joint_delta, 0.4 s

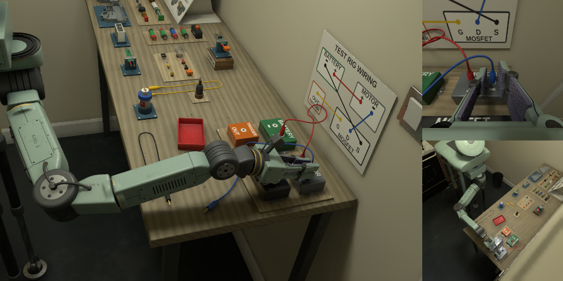R joints 83 75 -76 87 -106 29 -1, 891 -373 76, 96 1 -27, 1 -100 0, 21. Torso joints 615. Base. Camera 357 -1057 811, 28 72 -64, 95 -29 9

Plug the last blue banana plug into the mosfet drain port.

R562571520572547613522500 B500500500
